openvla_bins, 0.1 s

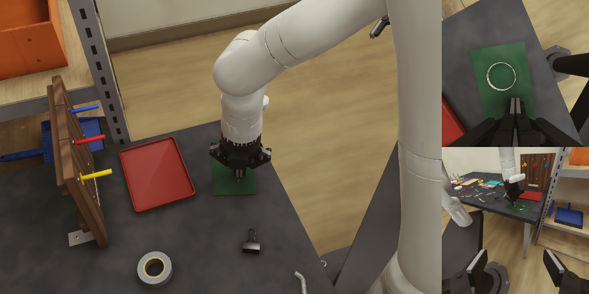R 303 -275 946, -57 82 7, -69 -52 50, 85. L 40 44 895, 2 55 83, 99 10 -8, 0. Camera 1607, -1 -63 -78

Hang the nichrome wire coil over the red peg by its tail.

128 128 128 128 128 128 255 128 127 126 128 128 128 0
